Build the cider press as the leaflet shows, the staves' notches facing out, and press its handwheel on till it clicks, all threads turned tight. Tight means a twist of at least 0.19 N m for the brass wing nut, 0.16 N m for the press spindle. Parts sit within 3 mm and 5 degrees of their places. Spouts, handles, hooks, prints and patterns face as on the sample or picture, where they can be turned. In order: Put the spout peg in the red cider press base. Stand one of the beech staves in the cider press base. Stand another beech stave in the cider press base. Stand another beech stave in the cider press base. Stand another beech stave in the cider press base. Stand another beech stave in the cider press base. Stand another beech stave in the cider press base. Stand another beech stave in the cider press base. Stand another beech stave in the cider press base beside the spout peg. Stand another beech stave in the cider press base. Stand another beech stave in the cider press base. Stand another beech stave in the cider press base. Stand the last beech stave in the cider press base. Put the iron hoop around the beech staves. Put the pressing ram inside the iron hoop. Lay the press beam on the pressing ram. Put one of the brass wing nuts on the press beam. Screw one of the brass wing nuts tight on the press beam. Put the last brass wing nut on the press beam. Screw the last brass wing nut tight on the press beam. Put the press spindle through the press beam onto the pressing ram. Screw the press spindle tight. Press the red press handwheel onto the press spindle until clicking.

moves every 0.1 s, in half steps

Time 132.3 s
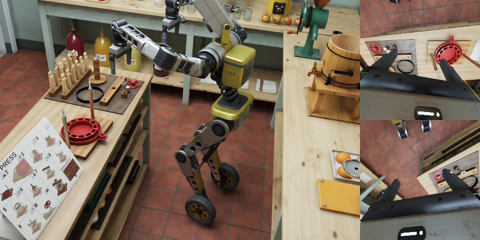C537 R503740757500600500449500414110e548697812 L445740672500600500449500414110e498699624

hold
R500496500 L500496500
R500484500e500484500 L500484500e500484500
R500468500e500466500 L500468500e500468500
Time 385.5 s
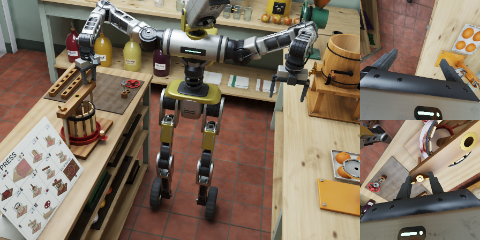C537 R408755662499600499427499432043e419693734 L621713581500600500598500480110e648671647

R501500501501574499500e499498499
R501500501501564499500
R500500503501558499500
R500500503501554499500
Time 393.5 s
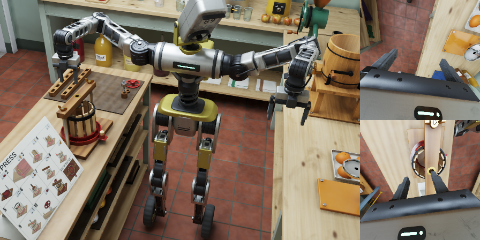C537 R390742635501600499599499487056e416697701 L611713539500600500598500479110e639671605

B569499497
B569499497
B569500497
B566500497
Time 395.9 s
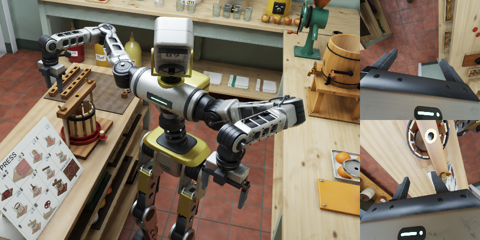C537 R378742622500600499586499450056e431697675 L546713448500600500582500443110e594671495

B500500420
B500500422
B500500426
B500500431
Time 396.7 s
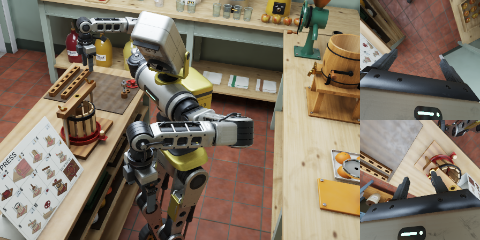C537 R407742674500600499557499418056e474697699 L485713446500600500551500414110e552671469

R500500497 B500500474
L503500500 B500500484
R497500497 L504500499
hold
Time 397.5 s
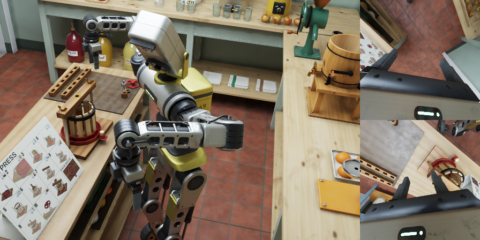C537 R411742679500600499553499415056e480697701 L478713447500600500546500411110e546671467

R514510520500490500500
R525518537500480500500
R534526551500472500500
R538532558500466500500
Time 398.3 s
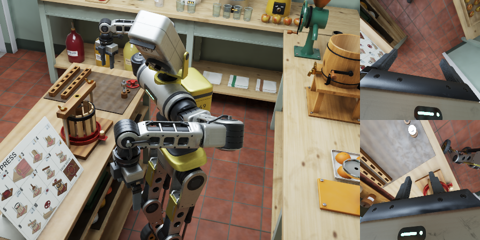C537 R426754700500600500585500447046e497700698 L478713447500600500546500411110e546671467

R535538552500462500500e531520492
R534540551500462500500e528520492
R534542551501462499500
R533544550503462500500
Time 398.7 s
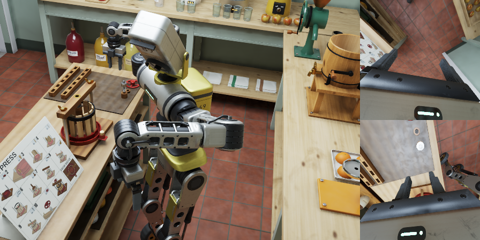C537 R432762710500600499595499469046e503704696 L478713447500600500546500411110e546671467

R531548548501462501500
R530554547500462500500
R528560542500462500500
R523564534500464500500
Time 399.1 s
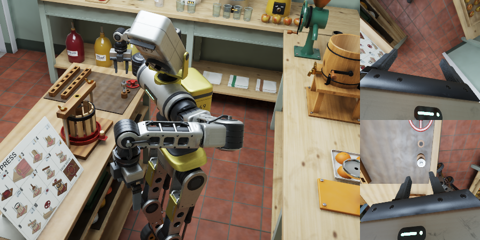C537 R439775720500600499600500500046e506708695 L478713447500600500546500411110e546671467

R517562525501468501500
R508548514503476500500
R503532506501486499500
R500516500500492500500
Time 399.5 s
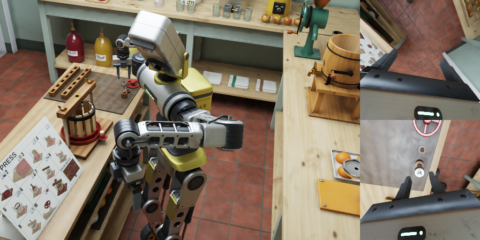C537 R441785723500600500599500516046e505711695 L478713447500600500546500411110e546671467

hold
R500500500
hold
hold
R499510499500502500500e494490503
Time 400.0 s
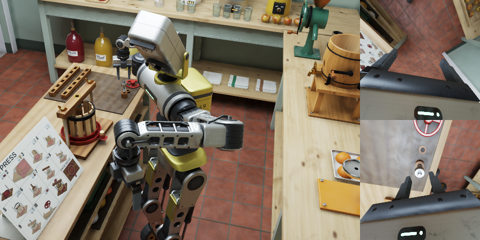C537 R441785723500600500599500516046e505711695 L478713447500600500546500411110e546671467

R497522500e489486506
R497536500e482488507
R497544500e480490508
R500540500e480492508
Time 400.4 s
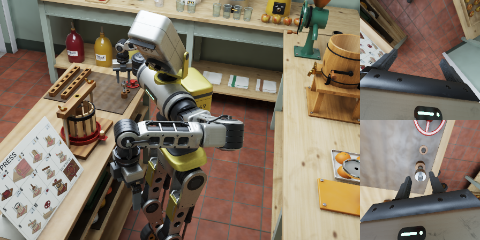C537 R440791723500600500599500516046e501709697 L478713447500600500546500411110e546671467

R501530501e489496506
R500514500
R500504500
hold
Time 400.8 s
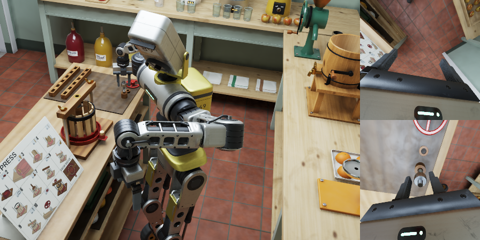C537 R441796723500600500599500516046e500708697 L478713447500600500546500411110e546671467

R500500500500500500460
R500500500500500500460
R500500500500500500460
R500500500500500500490
R500498500500500500490
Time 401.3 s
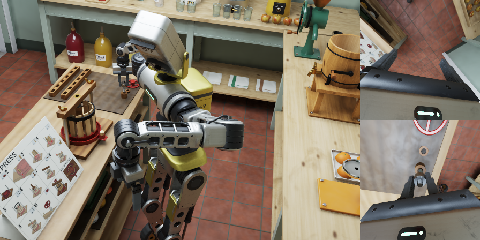C537 R441796723500600500599500516029e500708697 L478713447500600500546500411110e546671467

R500486500500500500490e497480500
R500470500e493464501
R500448497500496500500e504456496
R497428492500488500500e514460492
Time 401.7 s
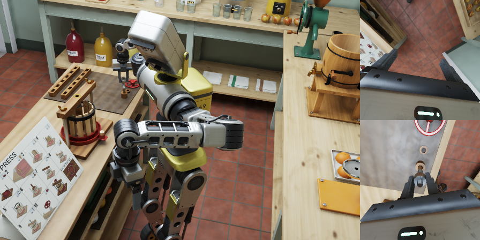C537 R441788723500600500598500518029e500702697 L478713447500600500546500411110e546671467

R490414479500478500500e517460489
R482408462500470500500e514462489
R476410448500464500500
R473414442500462500500
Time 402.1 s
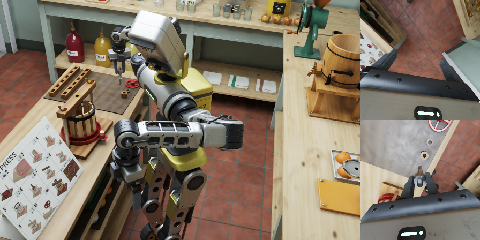C537 R437771716500600500593500537029e503694695 L478713447500600500546500411110e546671467

R473422439499462499500e501484496
R470428436499464499500e497494500
R469432435500464500500
R469434435500462500500
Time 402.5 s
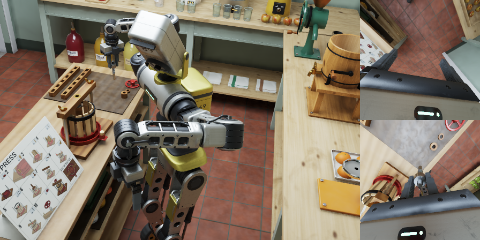C537 R431755702500600501579499561029e502690694 L478713447500600500546500411110e546671467

R469436432500462500500
R469438432499462501500
R468442431497464500500
R468444431499464499500
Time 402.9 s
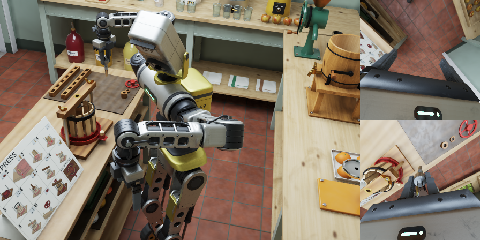C537 R423740685500600500556500583029e496688695 L478713447500600500546500411110e546671467

R466448429500462500500
R466450426500462500500
R468450425500462500500e436488507
R466452424500464500500e429490506
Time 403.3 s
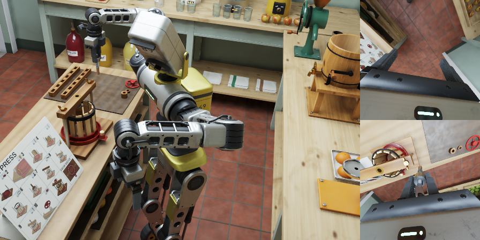C537 R416729670500600501530499595029e483686698 L478713447500600500546500411110e546671467

R463456421499464501500e418496503
R460462418497462500500e415486494
R460468415499462499500e412474483
R460476412500464500500e410478477
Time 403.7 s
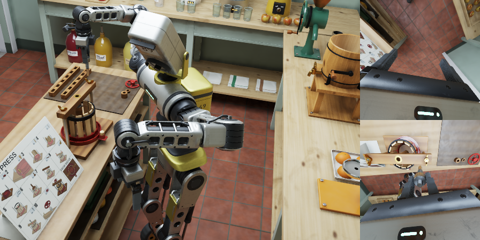C537 R408721652501600501503499600029e465682696 L478713447500600500546500411110e546671467

R460490418499468501500e414496479
R466506426499470501500e424502477
R470524436499472501500e439496476
R476548448499470501500e455498480
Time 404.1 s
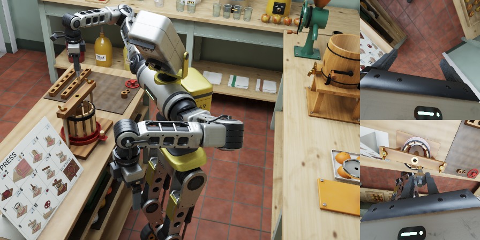C537 R401723638501600500483500599029e448681691 L478713447500600500546500411110e546671467

R480562463499474501500
R490552482499480501500
R496532496500488503500
R500512500
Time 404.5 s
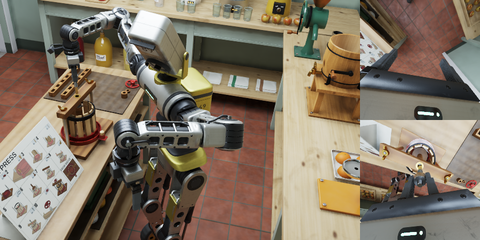C537 R399734633500600500468500595029e443684690 L478713447500600500546500411110e546671467

R500502500
hold
hold
R500506500499500499500
R500516497
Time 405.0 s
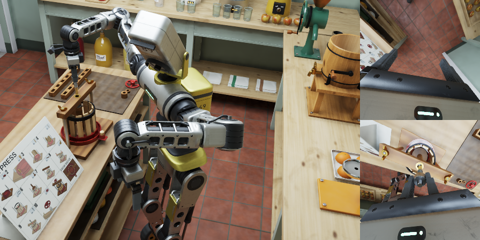C537 R399735633500600500468500595029e443685690 L478713447500600500546500411110e546671467

R500526497499500499500
R500532500
R500534500
R500534500
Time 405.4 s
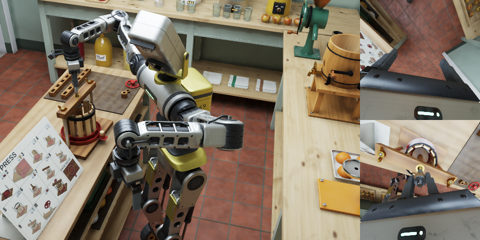C537 R399742633501600499468501595029e442688691 L478713447500600500546500411110e546671467

R500532500
R500524500
R500512500
hold
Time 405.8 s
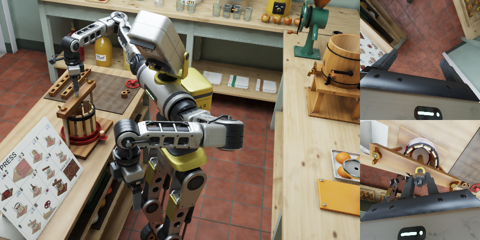C537 R399747633501600499468501595029e441690691 L478713447500600500546500411110e546671467

hold
R500504500500546500500e504480496
R500504500500592500500
R500504500500610500500
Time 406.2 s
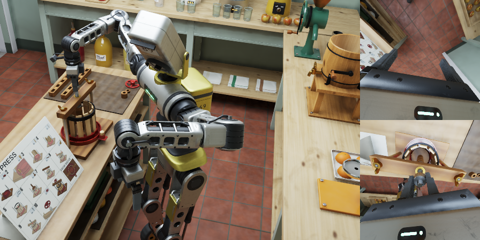C537 R399747633500600499490501599029e442687691 L478713447500600500546500411110e546671467

R500504500500610500500
R500504500500612500500e508466492
R500504500500612500500
R500504500500612500500
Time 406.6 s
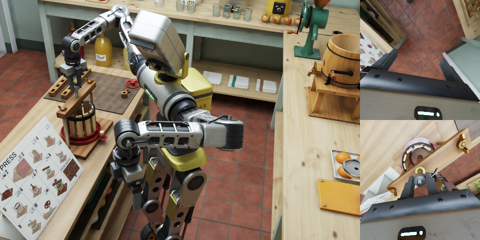C537 R399747633500600499565501576029e443680689 L478713447500600500546500411110e546671467

R500504500499612501500e508462486
R501504499499612501500
R501504499499612501500e508460480
R501504499499612501500
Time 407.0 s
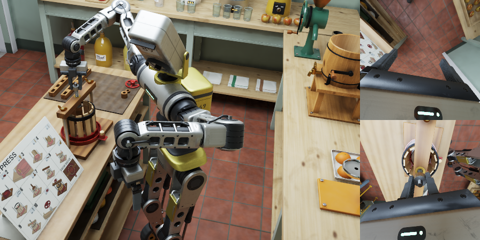C537 R399747633499600500600501494029e445672685 L478713447500600500546500411110e546671467

R501504499499612501500e507458473
R501504499499612501500
R500504497500610500500
R500504497500610500500e503456463
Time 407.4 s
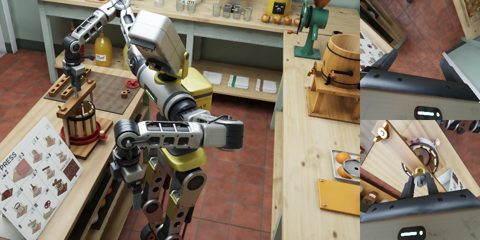C537 R399747633500600500564501423029e446664680 L478713447500600500546500411110e546671467

R500504497500612503500e503466469
R500504497501612501500e500484483
R499504499501612501500e496494493
R499504499501612501500e494500497
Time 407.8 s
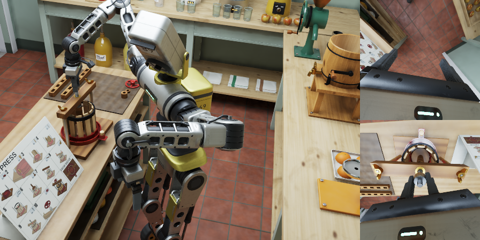C537 R399747633500600501497501400029e446660676 L478713447500600500546500411110e546671467

R499504499501612501500e494502500
R499504499501610501500e496496493
R499504499501610501500e497494492
R499504499501612501500e496498496
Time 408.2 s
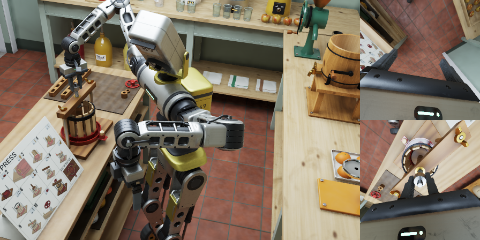C537 R399747633501600501419501442029e446659676 L478713447500600500546500411110e546671467

R499504499500612500500e496500496
R497504500500612500500e496498496
R497504500500604500500
R497504500500566500500
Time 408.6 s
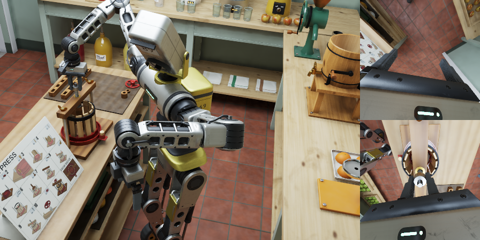C537 R399747633501600500400501509029e446658675 L479713447500600500546500411110e546671467

hold
hold
hold
R499504499500500500511
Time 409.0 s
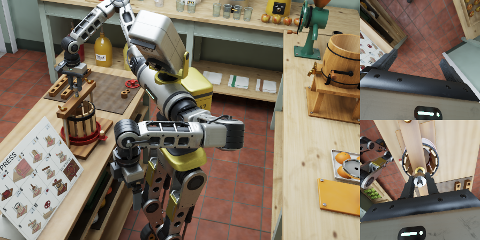C537 R399747633501600500404501528029e446657673 L479713447500600500546500411110e546671467

hold
hold
hold
R501500501500478500500
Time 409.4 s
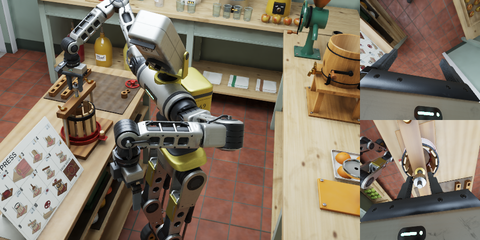C537 R399748632501600500404501527040e446657673 L478713447500600500546500411110e546671467

R501500501500434500500
R500500500500404500500
R500500500500394500500
R500500500500394500500
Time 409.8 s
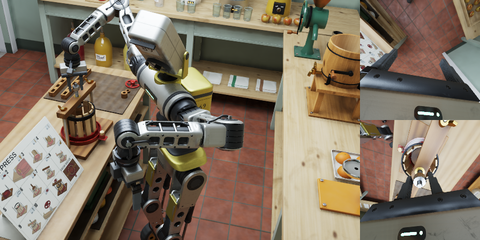C537 R399748633501600500405501468040e445664680 L478713447500600500546500411110e546671467

R501500499500394500500
R501500499501394501500e496532518
R501500501501394501500
R501500501501392499500
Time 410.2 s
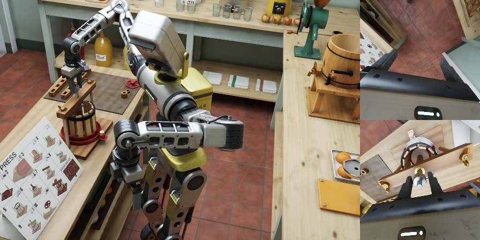C537 R399748633499600501465501406040e444672685 L478713447500600500546500411110e546671467

R500500500501392499500
R499500501500394500500
R500500500500394500500e499528513
R501500501500394500500
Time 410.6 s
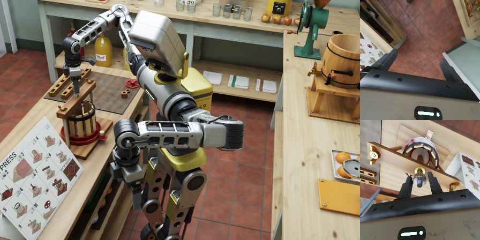C537 R399748633499600500542501409040e443680689 L478713447500600500546500411110e546671467

R500498500500394500500
R500500500500394500500
R500500503503392500500
R500500503503392500500
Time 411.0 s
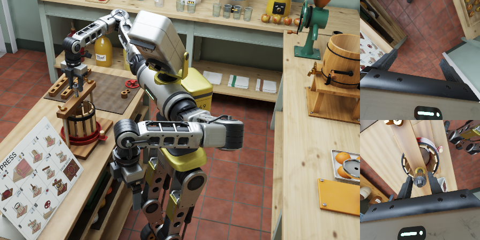C537 R399748633499600500594501467040e442687691 L478713447500600500546500411110e546671467

R500500500500394500500e497520506
R499500499500394500500
R499500501500392500500
R499500501500392500500
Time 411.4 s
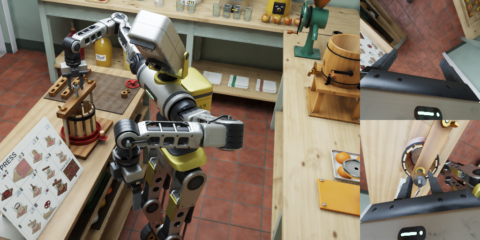C537 R399748633499600499590501544040e442692692 L478713447500600500546500411110e546671467

R500500500500394500500
R499500499500394500500
R499500499500394500500
R500500500500416500500
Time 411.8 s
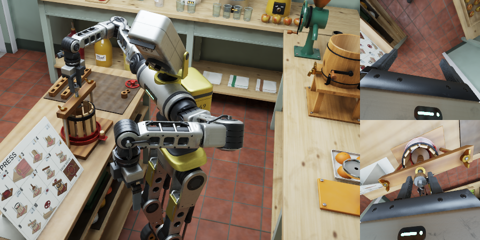C537 R399748633500600498533501594040e440696692 L478713447500600500546500411110e546671467

R500500500501458501500
hold
R500500500500500500500
R500500500500502500460
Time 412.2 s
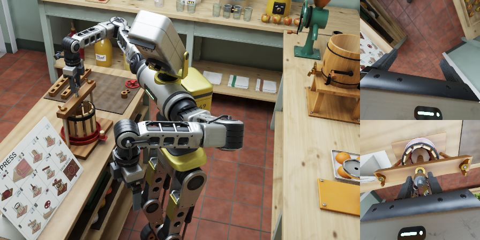C537 R399748633500600499524501597037e440697692 L478713447500600500546500411110e546671467

hold
R500500500500500500500
hold
R500500500500524500500
R500500500500568500500e506482500
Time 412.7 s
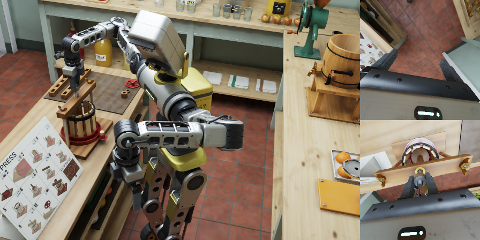C537 R399748633500600499530501595029e440697692 L478713447500600500546500411110e546671467

R501500501500602500500
R500500500500612500500
R501500499500612500500
R501500499499612501500
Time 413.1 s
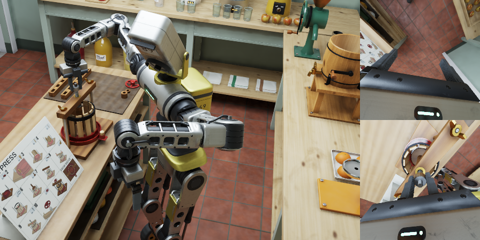C537 R399748633499600499589501546029e441692692 L478713447500600500546500411110e546671467

R501500499499612501500
R501500499499612501500
R501500499499612501500e506468492
R500500497499612501500
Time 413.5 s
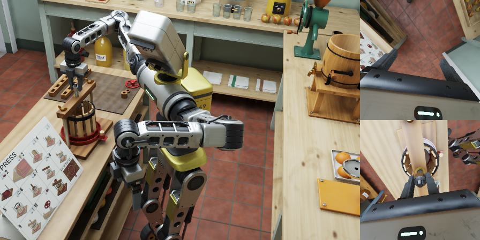C537 R399748633499600500594501466029e442687691 L478713447500600500546500411110e546671467

R500500497499612501500
R500500497499614501500
R500500497499614501500
R500500497501612501500
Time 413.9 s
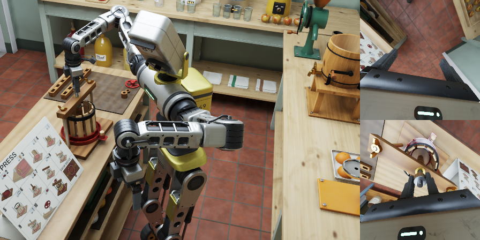C537 R399748633500600501547501412029e443681689 L478713447500600500546500411110e546671467

R499500499501612501500e503462483
R499500499501612501500
R499500499501612501500
R499500499501612501500
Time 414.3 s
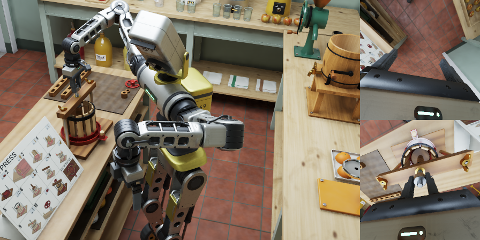C537 R399748633500600501457501410029e444674685 L478713447500600500546500411110e546671467

R499500499501612501500e504456473
R497500500501612501500
R497500500501614501500
R497500500501614501500
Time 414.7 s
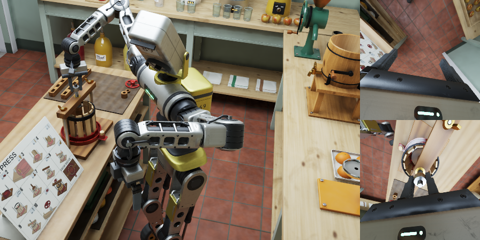C537 R399748633501600500404501472029e445665680 L478713447500600500546500411110e546671467

R497500500500612500500e506456463
R497500500500612500500
R499500501501588499500
R499500501501542499500
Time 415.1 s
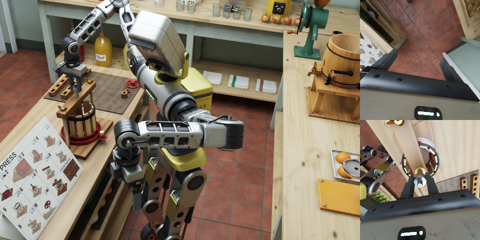C537 R399748633501600499411501546029e446657673 L478713447500600500546500411110e546671467

R500500500501510499500
hold
hold
R500500500500500500511
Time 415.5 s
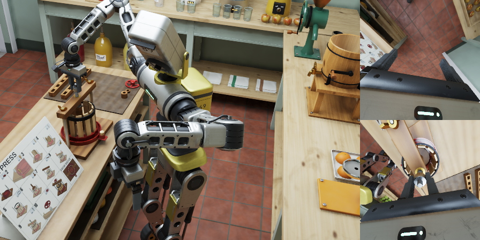C537 R399748633501600499414501551029e446656672 L478713447500600500546500411110e546671467

hold
R500500500501500499500
hold
R500500500500474500500
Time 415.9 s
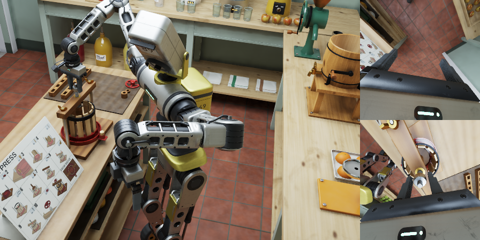C537 R399748633501600500413501549040e446656672 L478713447500600500546500411110e546671467

R500500500500430500500
R501500501500400500500
R500500500500390500500
R501500499500388500500e493536527
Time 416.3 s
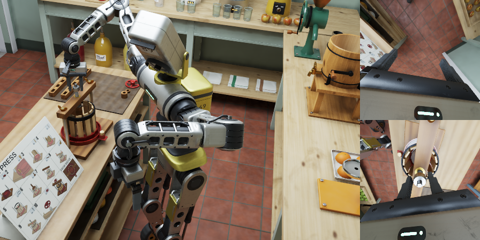C537 R399748633501600500402501479040e445664679 L478713447500600500546500411110e546671467

R500500500500388500500
R501500501501388501500
R501502501500388500500
R501502501501388499500
